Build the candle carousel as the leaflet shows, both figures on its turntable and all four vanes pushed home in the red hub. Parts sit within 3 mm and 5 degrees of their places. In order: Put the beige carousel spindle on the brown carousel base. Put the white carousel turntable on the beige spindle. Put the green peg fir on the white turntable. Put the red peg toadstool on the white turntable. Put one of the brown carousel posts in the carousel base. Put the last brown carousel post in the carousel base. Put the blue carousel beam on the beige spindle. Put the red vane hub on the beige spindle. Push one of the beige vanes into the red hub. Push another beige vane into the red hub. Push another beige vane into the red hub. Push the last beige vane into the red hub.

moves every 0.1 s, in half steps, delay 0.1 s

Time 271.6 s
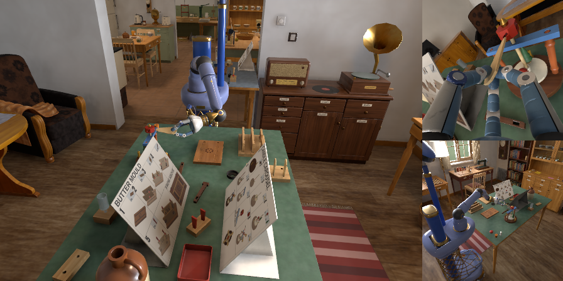C529 R454651545409517462497589546001t500491647i506505645m494505645e494590626

hold
hold
hold
R500504496
R497504496
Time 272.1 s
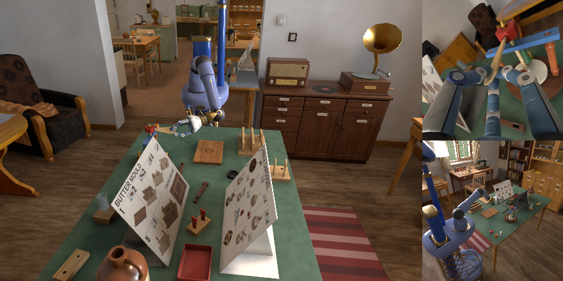C529 R453650545409517462497589546001t500491647i506505645m494505645e493589626

R497502496
R497502496
hold
R501504494
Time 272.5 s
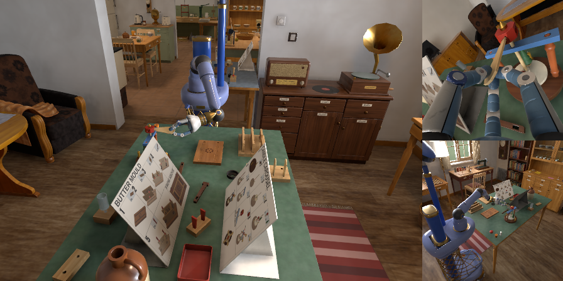C529 R452650545409517462497589546001t500491647i506505645m494505645e493589626

R500504496
R501504498
R500502496
hold
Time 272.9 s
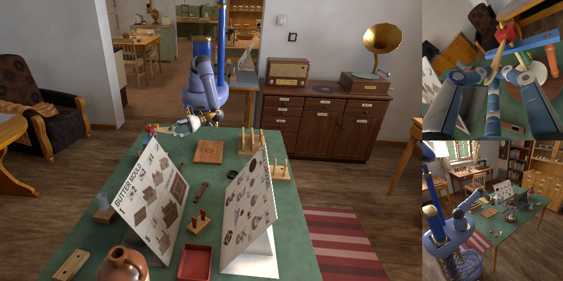C529 R452650546409517462497589546001t500491647i506505645m494505645e492588626

R500506496
hold
R497504496
R493502496
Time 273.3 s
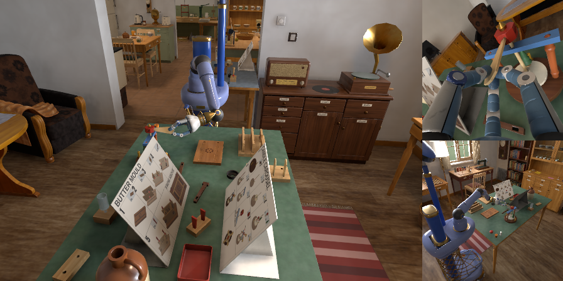C529 R451650546409517462497589546001t500491647i506505645m494505645e492589626

R490502497
R490504497
R495508497501498503500e479486501
R499512497501498507500
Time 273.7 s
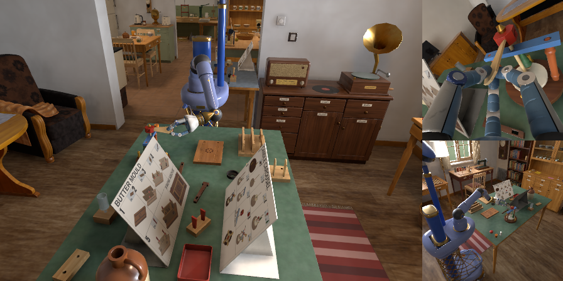C529 R449650546409517462497589546001t500491647i506505645m494505645e491588626

R502512496502498510500
R504512497502496510500
R504510497501498507500
hold
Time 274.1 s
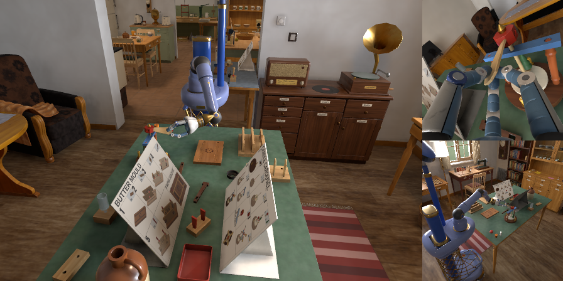C529 R449652546409512460491588547001t500491647i506505645m494505645e491590626

R500504496
hold
hold
hold
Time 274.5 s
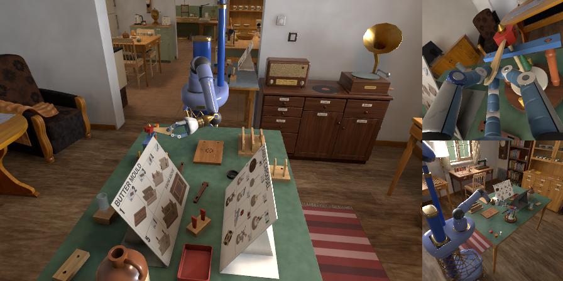C529 R449652546409511460490588547001t500491647i506505645m494505645e492591626

R505504496t500507497i494495496m507495496
Rt500501500i499500500m501500500
R505506496t500499500i501500500m499500500
R504506497t500499500i501501500m499501500
R504506497t500498499i502501499m498501499
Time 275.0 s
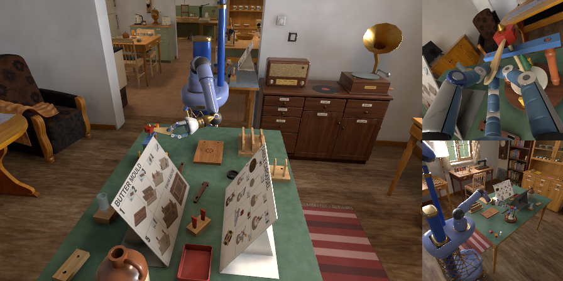C529 R449652546409511460490588547004t500488648i507506646m493506646e492591626

R504506497t500498499i502501499m498501499
R505506496t500492499i508504500m492504500
Rt500492500i509504501m491504501
Rm492503501
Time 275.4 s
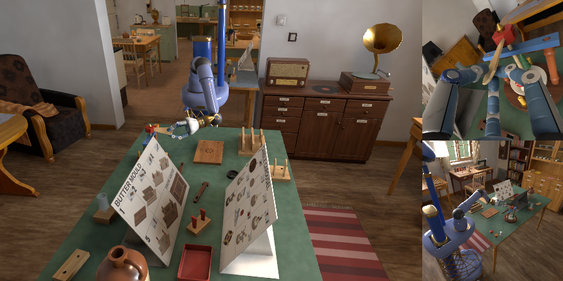C529 R449653546409511460490588547015t500483647i512509645m488509645e492591626

Ri504501501
R506504497i502500501
R523504494
R539504494499500497500
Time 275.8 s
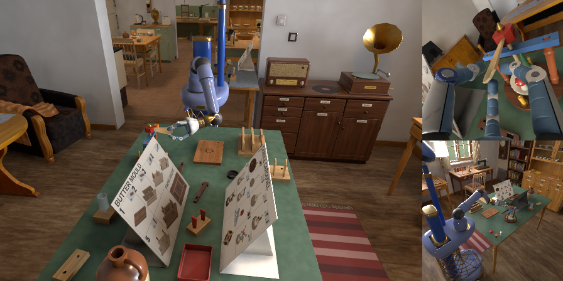C529 R450653547409511460490588547025t500479647i518510646m483511646e492591626

R542500497496502487500
R534494504492506473500
R520486513488510458500
R510484519485514447500
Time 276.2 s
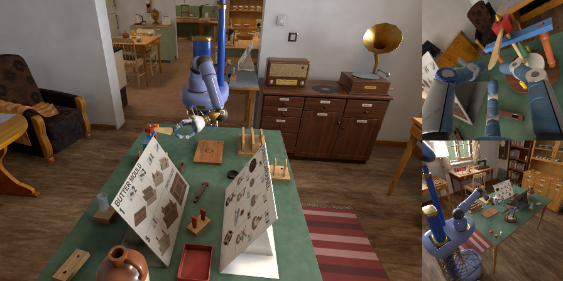C529 R458652548410522462504590543025t500479647i518510647m482511646e495589627

R502482522482514443500e430402534
R495484522482514443500
R483490523483514442500
R474496525483514442500
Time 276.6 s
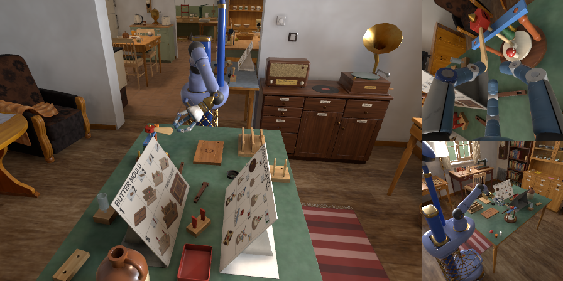C529 R458649553423553465546585528026t500479647i518510647m482511646e484572632

R457504522483514442500
R447510515484514444500
R465508481488510458500
R487504448494506472500
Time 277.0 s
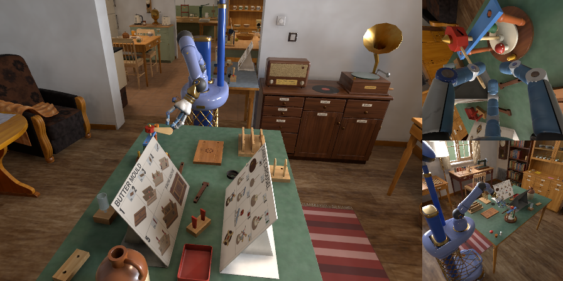C529 R449650558446575463578562511026t500479647i518510647m482511646e468559642

R498504431495504479500
R498502431494504481500e463530489
R489502435493504478500
R483504437491504477500
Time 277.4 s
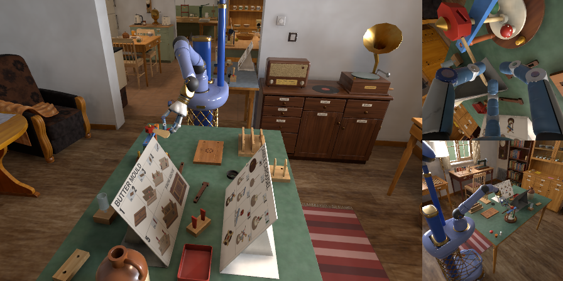C529 R448650544457582462587548506026t500479647i518510647m482511646e462565638

R480502442491504477500
R479502450492504480500
R474502459493504483500
R473504466492504485500
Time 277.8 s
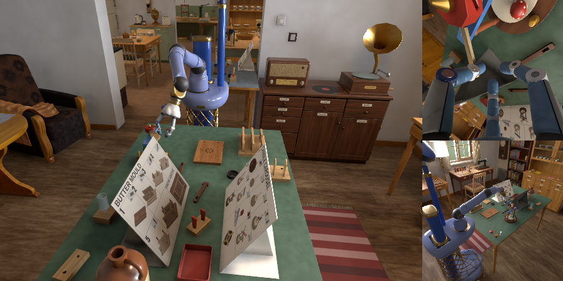C529 R444650533470586459594533501026t500479647i518510647m482511646e457575634

R477504470494504486500
R477504475495502488500
R478504477497502489500
R479502480497502489500
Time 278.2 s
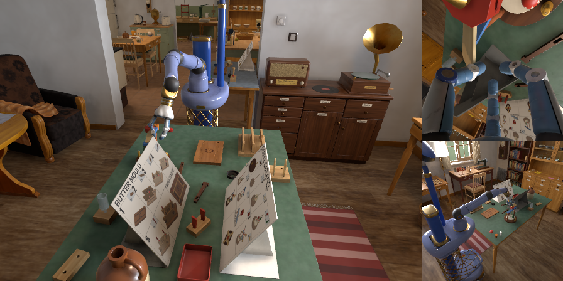C529 R439650528478587457597523497026t500479647i518510647m482511646e453581633

R482504479496502491500
R482504479496502491500
R490504485
hold
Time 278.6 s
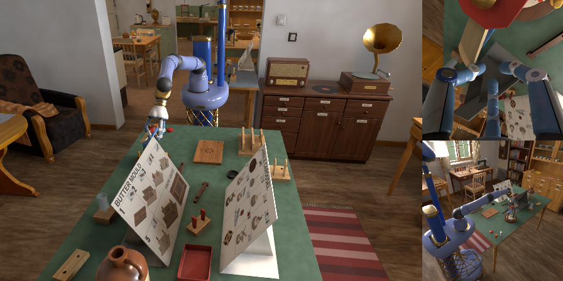C529 R435650524484588455599516495026t500479647i518510647m482511646e452587631

R500504496
hold
hold
hold
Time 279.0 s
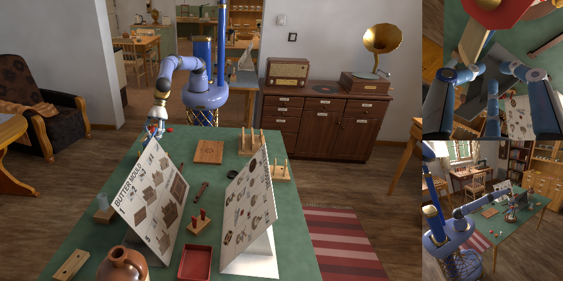C529 R435650524484588455599516495026t500479647i518510647m482511646e451588631

R505476494t500501500m500499501
R515452497498502499500
R546462504498502495500
R574488509497502492500m501500500
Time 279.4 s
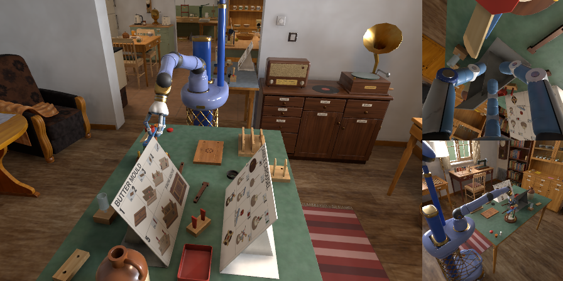C529 R437643525484587454599515494025t500480647i518510647m482510647e452585632

R596524514498502490500e487454525
R608550518498504487500e492466520
R608558518498504487500
R601558519498502487500
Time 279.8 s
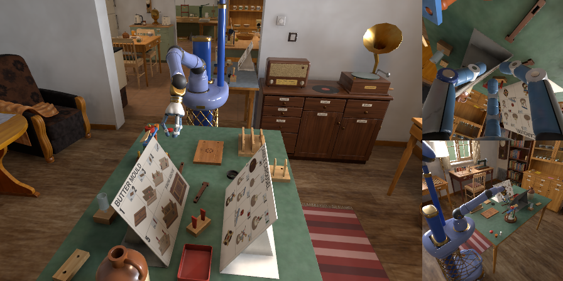C529 R458649529489587452599507491024t500480647i518510647m483510647e454577634

R580546515498502490500
R556534509499502493500
R530518502
R510508498
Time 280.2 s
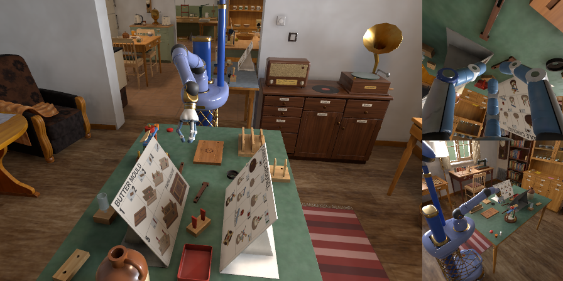C529 R474657532494587450599501489024t500480647i518510647m483510647e459575634

hold
hold
hold
B500503500
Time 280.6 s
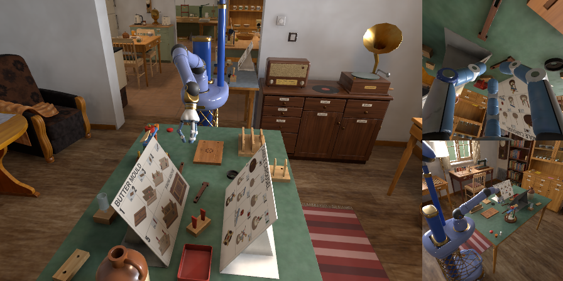C529 R474657532494587451599501489024t500480647i518510647m483510647e460575634

B500510500
B500517501
B500524501
B500531500
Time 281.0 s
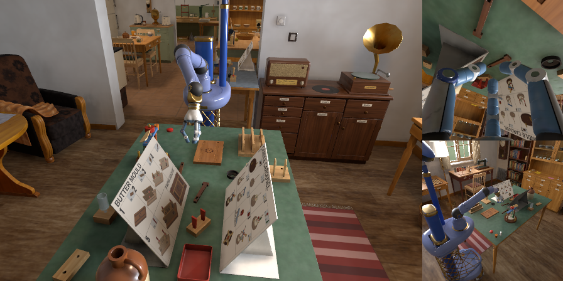C529 R480658532494587451599501490024t500480647i518510647m483510647e464575633

B500536500
B500541501
B501546500
B501550500
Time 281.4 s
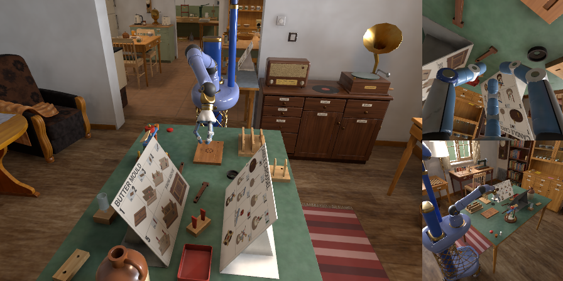C529 R497658530494587451599501490024t500480647i518510647m483510647e479575632

B500553501
B500555501
B501556500
B501556500
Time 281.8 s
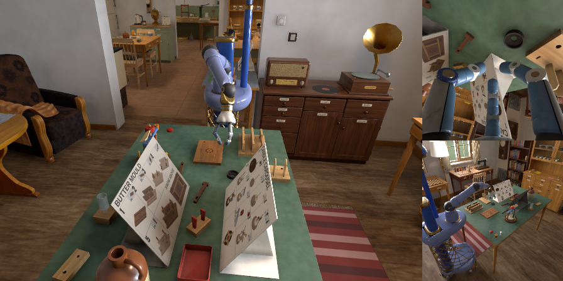C529 R521658528494587451600501490024t500480647i518510647m483510647e502575630

B501555501
B501553501
B501551502
B502548504
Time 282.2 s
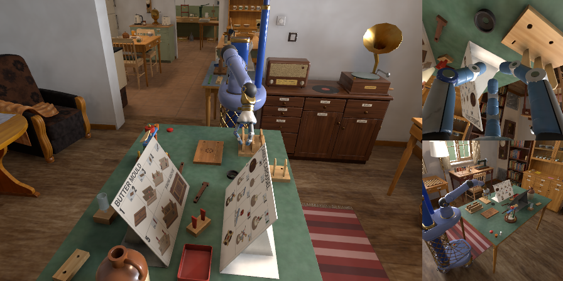C529 R547656528494586450600502490024t500480647i518510647m483510647e525575628

B503541500
B505535497
B508527492
B506521495
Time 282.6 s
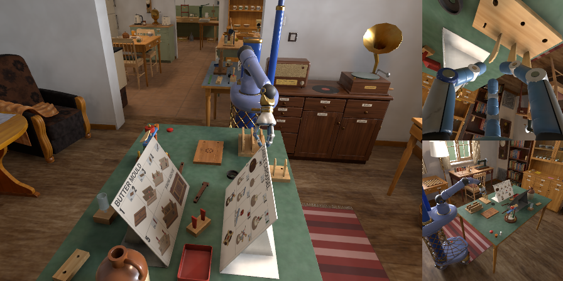C529 R567657526495587450600501491024t500480647i518510647m483510647e545575627

B508514493
B506509497
hold
hold
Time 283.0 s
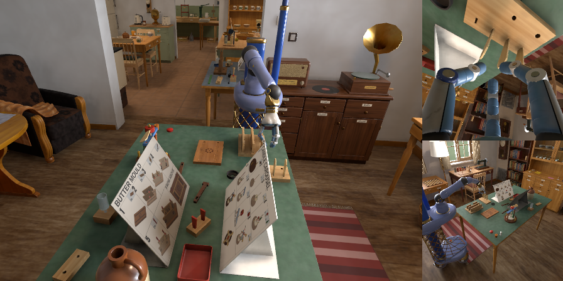C529 R572658525495587451600501491024t500480647i518510647m483510647e552575628

hold
hold
hold
hold
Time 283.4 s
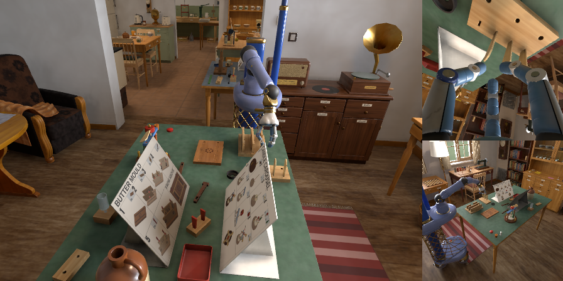C529 R568658526494587451599501490024t500480647i518510647m483510647e551575628

hold
hold
hold
hold
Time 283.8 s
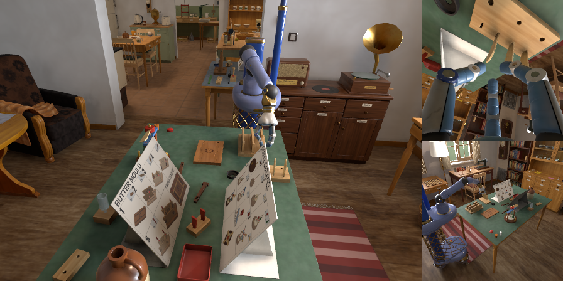C529 R567658526494587451599501489024t500480647i518510647m483510647e550573630

R503514486 B500500501
R501534471
R490542468
R499552463
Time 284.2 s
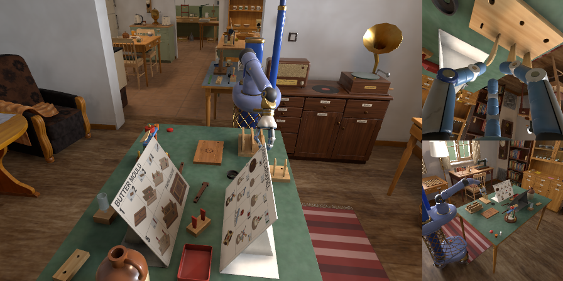C529 R567661524494587451599501490024t500480647i518510647m483510647e552577628

R496544473498500499500
R495538479
R496532482
R499526484
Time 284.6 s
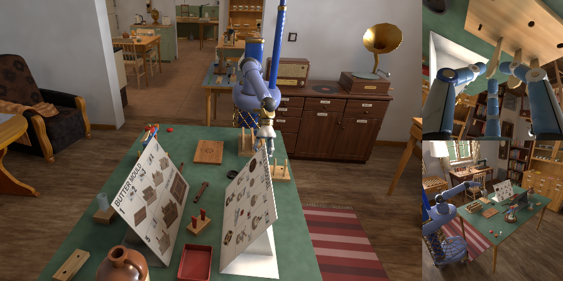C529 R566672517495587451599500490024t500480647i518510647m483510647e553588623

R498516490
hold
hold
hold
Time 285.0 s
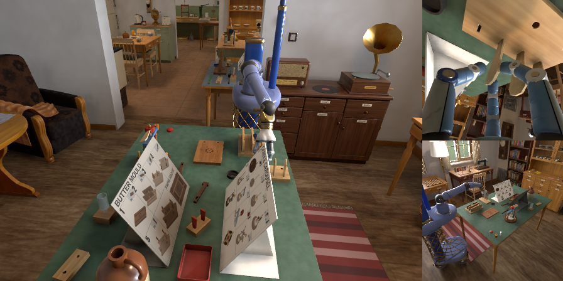C529 R566674516495587451599500490024t500480647i518510647m483510647e554593621

hold
hold
R497498501
hold
R498498499
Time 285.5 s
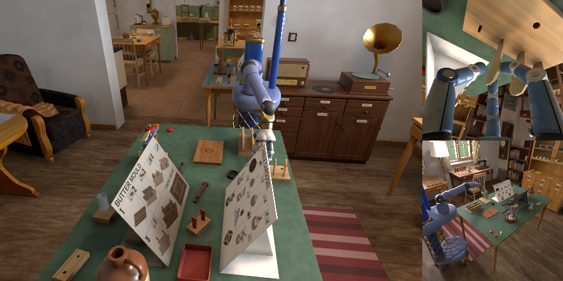C529 R565674516494587451599500490024t500480647i518510647m483510647e554592622

hold
hold
Rt500503500i498499500m503498500
Rt500506500i495497500m505497500
Rm505497500
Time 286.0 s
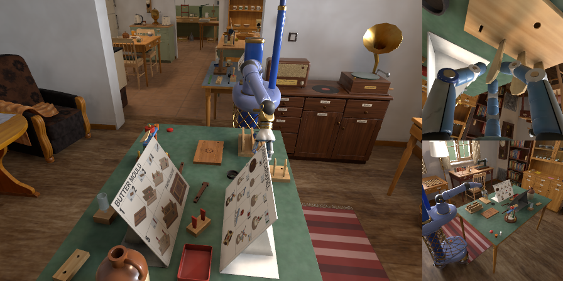C529 R565674516494587451599500490022t500482647i517510647m484510647e554592622

Rt500506500i495497500m505496500
Rt500506500i495497500m505496500
Rt500506500i495497500m506497500
Rt500501499i495497499m502499499
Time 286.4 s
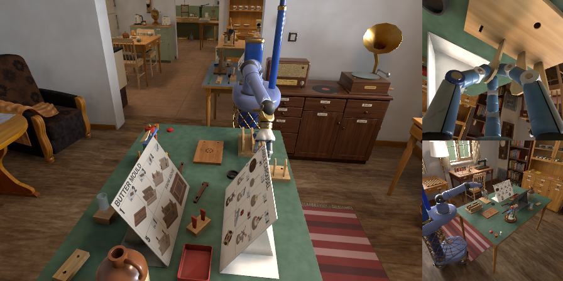C529 R565674516494587451599500489008t500488647i511507647m490506648e554592622

Rt500500499i494496499
Ri494496499
Rt500504498i498498498m503497498
Rt500509496i493495494m509494495
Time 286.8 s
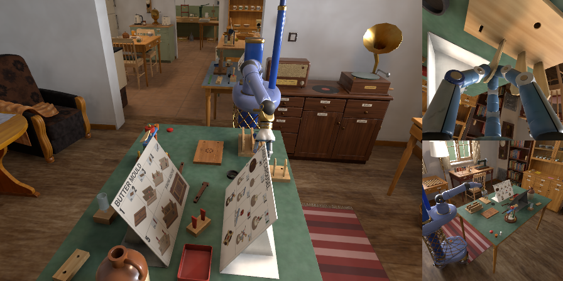C529 R565674516494587451599500489004t500488647i506505647m491505647e554592622

Rt500513493i487492490m515491491
Rt500514493i485490490m516490490
Ri486491490
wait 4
R502500501
hold
hold
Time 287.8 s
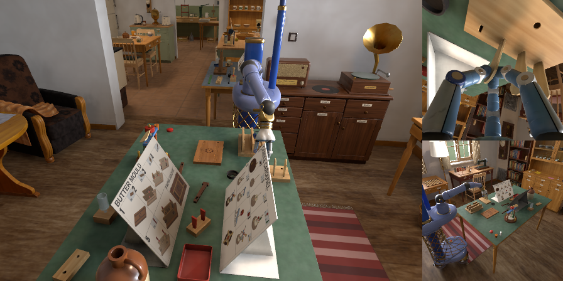C529 R565674516494587451599500489001t500489646i506504646m494504646e554592622

R501474498
R500442500501500503500
R500414504503498508500
R503400508507494517500
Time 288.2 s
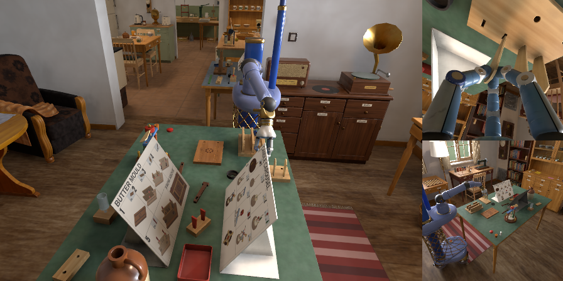C529 R565670516494587450599501489001t500489646i506504646m494504646e554589623

R502420517514488534500
R502452526521484550500
R503474529524484558500
R504488531523484559500e561504491
